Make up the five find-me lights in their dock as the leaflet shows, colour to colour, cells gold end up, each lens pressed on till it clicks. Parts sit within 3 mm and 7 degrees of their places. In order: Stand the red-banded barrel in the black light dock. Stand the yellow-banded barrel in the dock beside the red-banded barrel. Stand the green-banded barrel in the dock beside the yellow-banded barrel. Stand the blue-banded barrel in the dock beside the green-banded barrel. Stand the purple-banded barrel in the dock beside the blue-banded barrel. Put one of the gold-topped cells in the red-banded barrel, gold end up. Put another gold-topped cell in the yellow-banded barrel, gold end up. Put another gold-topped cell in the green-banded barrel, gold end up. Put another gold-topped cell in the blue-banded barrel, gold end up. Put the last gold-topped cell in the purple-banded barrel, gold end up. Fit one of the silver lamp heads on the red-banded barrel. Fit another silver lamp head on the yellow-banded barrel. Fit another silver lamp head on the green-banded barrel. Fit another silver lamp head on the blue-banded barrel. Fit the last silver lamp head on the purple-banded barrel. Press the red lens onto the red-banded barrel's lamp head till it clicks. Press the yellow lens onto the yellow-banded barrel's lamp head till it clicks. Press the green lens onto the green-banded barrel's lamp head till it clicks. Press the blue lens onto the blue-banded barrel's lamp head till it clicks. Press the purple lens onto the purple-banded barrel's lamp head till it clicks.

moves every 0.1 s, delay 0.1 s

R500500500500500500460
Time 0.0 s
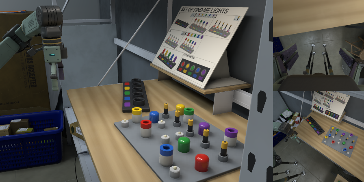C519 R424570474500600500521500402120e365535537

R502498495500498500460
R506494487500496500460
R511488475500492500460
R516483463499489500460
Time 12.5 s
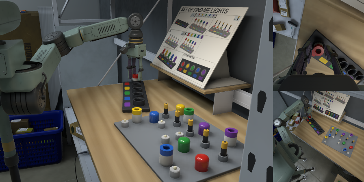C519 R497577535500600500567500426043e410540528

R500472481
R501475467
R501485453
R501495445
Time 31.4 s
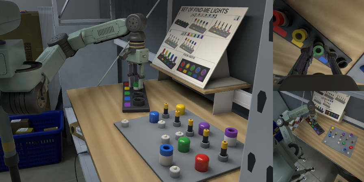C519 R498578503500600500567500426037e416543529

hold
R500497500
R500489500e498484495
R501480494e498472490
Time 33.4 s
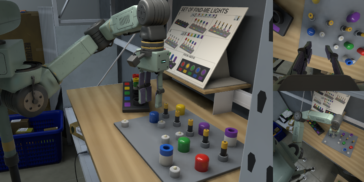C519 R510566424500600501567501426043e462527500

R508499442e534501457
R509499443e526494454
R509499443e522493453
R508501446e521500454
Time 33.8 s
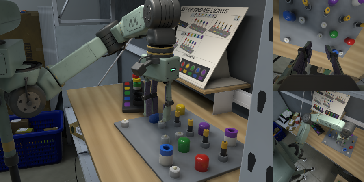C519 R513565400500600501567501426043e476527482

R507506453e523512459
R506512464e519516469
R504517480499500500500
R501517492
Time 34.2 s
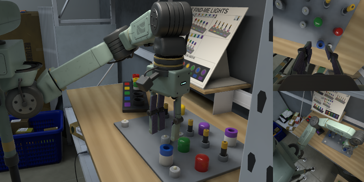C519 R516568382500600501567501426043e485530465

R500512498
R501506500
hold
hold
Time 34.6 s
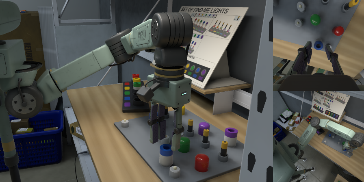C519 R516573381500600500567500426043e487533464

hold
R500505500
R501510501
R501513501
R501512500
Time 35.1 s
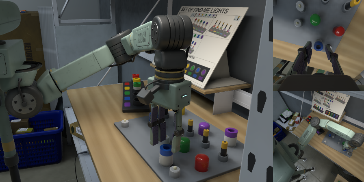C519 R516575382500600500567500426043e487534465

R500511500
R500509500
R500505500
hold
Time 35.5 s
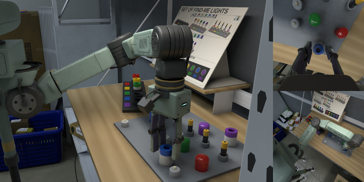C519 R516579382500600500567500426043e488536465

R500500500
hold
R500500500500500500479
hold
hold
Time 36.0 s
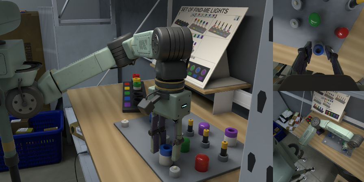C519 R516579381500600500567500426037e488536466

hold
hold
hold
R500499500
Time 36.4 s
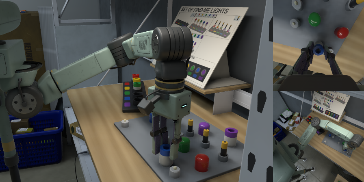C519 R516579381500600500567500426030e488536465

R500492500
R500482501
R499470505
R498465513
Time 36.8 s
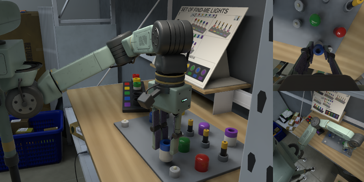C519 R516575382500600500567500426030e487535465

R495471528
R493482544
R492491552
R492495555
